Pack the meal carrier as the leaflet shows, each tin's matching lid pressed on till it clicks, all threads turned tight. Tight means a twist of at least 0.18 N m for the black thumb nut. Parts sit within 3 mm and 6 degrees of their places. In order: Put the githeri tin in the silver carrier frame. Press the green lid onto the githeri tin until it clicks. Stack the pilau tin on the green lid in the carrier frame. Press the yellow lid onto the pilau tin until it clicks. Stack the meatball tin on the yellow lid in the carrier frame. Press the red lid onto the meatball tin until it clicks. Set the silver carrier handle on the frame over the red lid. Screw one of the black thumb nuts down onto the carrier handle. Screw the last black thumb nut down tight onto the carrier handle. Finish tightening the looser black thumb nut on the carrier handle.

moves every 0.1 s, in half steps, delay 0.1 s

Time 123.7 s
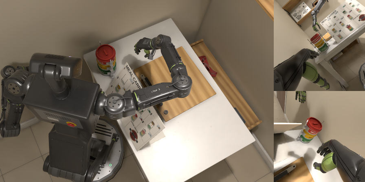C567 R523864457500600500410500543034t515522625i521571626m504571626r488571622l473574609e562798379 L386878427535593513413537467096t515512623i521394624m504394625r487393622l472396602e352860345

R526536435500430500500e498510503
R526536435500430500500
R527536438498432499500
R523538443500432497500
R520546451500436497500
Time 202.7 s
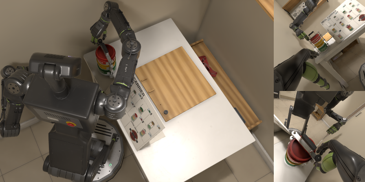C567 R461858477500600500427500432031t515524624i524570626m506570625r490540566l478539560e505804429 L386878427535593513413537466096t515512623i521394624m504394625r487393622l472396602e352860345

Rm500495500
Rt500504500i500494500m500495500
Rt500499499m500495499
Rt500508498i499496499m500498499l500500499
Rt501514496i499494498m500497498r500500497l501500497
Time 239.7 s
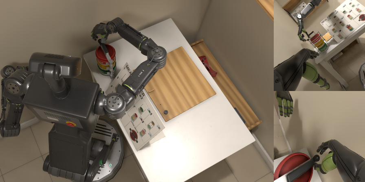C567 R461856478500600500412500547038t515520624i524573625m506573625r490541566l478539559e536797415 L385878428535593513414537466096t515512623i521394624m504394625r487393622l472396602e352860345

R500444497
R500454497
R501468498e497476500
R501484498e498486499 Le497500500
hold
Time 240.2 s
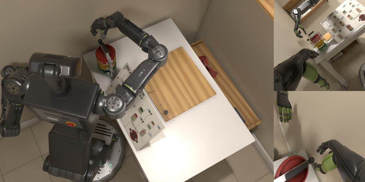C567 R461844478500600500412500547038t515520624i524573625m506573625r490541566l478539559e536791415 L385878427535593513414537466096t515512623i521394624m504394625r487393622l472396602e352861345

hold
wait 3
R501496496
hold
hold
R504498498t500499500i500501500
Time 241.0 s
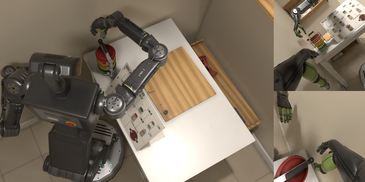C567 R461844478500600500412500547038t515520624i524573625m506573625r490541566l478539559e536790415 L385878427535593513414537466096t515512623i521394624m504394625r487393622l472396602e352860345

R517498497500498500500
R538498498500494500500
R574496499500490500500
R606496499500486500500
R622498501500482500500e541516463
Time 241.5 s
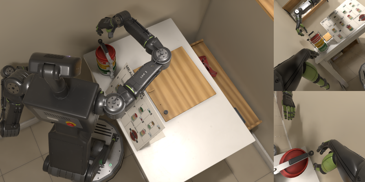C567 R472843478500600500409500542039t515520624i524574625m506573625r490541566l478539559e540792412 L385878428535593513414537466096t515512623i521394624m504394625r487393622l472396602e352860345

R622498501500482500500e533510467
R620498500500482500500e526508470
R616502492501482498500e522510476
R612510474501482498500e528510464
R602520450500482500500e534516456
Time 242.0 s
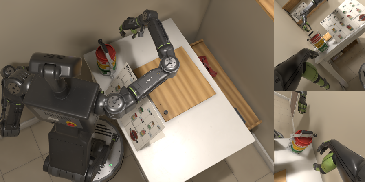C567 R505844477500600501404500527039t515519624i524574625m506573625r490541566l478539559e549796403 L386878427535593513413537466096t515512623i521394624m504394625r487393622l472396602e352860345

R584530427498482499500e540514440
R568538408500482497500
R555544402500482500500
R551542401500482500500
R549544400498482499500
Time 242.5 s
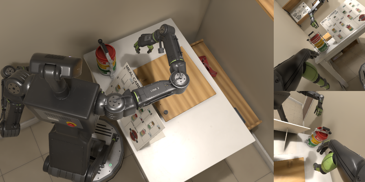C567 R525854455500600501401500510039t515519624i524574625m506573625r490541566l478539559e560800385 L386878427535593513413537467096t515512623i521394624m504394625r487393622l472396602e352860345

R550544398498484499500
R552544399498484499500e520500421
R551542401500484500500e515494427
R551542401500482500500
R549544400498482499500
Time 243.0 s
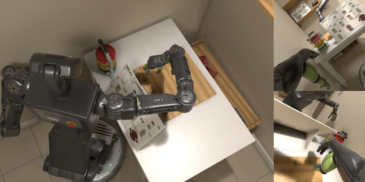C567 R539866428500600501400500494039t515519624i524574625m506573625r490541566l478539559e566801363 L386878427535593513413537466096t515512623i521394624m504394625r487393622l472396602e352860345

R548542402498484499500
R550544403498484499500
R551544401500484500500
R550544403500484500500
R547554410498484499500
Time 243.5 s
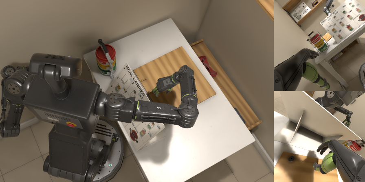C567 R553878400500600501402501479039t515519624i524574625m506573625r490541566l478539559e566800345 L386878427535593513413537467096t515512623i521394624m504394625r487393622l472396602e352860345

R541566421498484499500
R528574446498490499500
R515572472
R504554491500498500500
R498534499
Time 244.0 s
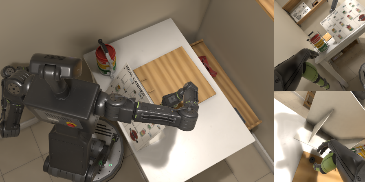C567 R561897385500600500405500470039t515519624i524574625m506573625r490541566l478539559e566801342 L386878427535593513413537467096t515512623i521394624m504394625r487393622l472396602e352860345

R497514500
hold
R500498500
hold
R499500502
R498510503
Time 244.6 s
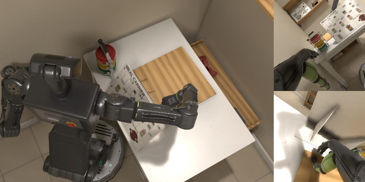C567 R561900385500600500405500469039t515519624i524574625m506573625r490541566l478539559e566803344 L386878427535593513413537467096t515512623i521394624m504394625r487393622l472396602e352860345

R498522503
R498534503
R498538503
R496530502
R497518500
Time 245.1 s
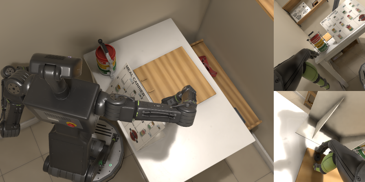C567 R561908385500600500405500469039t515519624i524574625m506573625r490541566l478539559e566807348 L386878427535593513413537467096t515512623i521394624m504394625r487393622l472396602e352860345

hold
Rm501501500
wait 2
R500500500i499500501
R500496500
R499494502
